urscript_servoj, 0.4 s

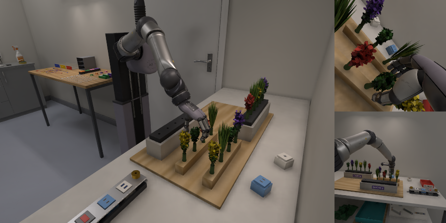R joints 118 13 -23 67 -118 28 110, 627 -354 123, -1 0 -100, 100 1 -1, 56, tips 13 5 105, 18 73 105, 4 73 106, -11 74 102. Torso joints 799. Base. Camera 899 -849 453, -57 71 -41, 79 61 -3
servoj([2.0667, 0.2327, -0.4029, 1.1751, -2.0548, 0.4933, 1.9275])
rq_move(78)
set_thumb([0.013, 0.005, 0.105])
set_index([0.018, 0.073, 0.105])
set_middle([0.004, 0.073, 0.106])
set_ring([-0.011, 0.074, 0.102])
set_torso([0.799])
set_base([0.000, 0.000, 0.0000])

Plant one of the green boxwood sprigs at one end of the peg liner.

servoj([2.0672, 0.2347, -0.4005, 1.1760, -2.0550, 0.4908, 1.9248])
rq_move(106)
set_thumb([0.013, 0.009, 0.105])
set_index([0.018, 0.069, 0.105])
set_middle([0.004, 0.069, 0.105])
set_ring([-0.011, 0.070, 0.102])
set_base([0.000, 0.000, -0.0001])
